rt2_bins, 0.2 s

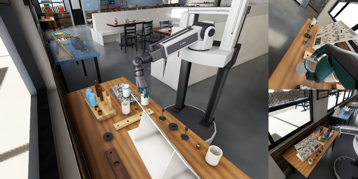R 562 -129 104, 0 0 -100, 51 86 0, 48, tips 14 15 122, 24 78 123, 6 77 122, -8 28 67, -17 30 58. Base. Camera 1213 423 683, -60 -60 -53, -69 72 -4

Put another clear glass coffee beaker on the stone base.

0 128 128 165 128 128 121 163 129 129 127 128 128 128 128 128 128 128 128 128 128 128 128 128 128 128
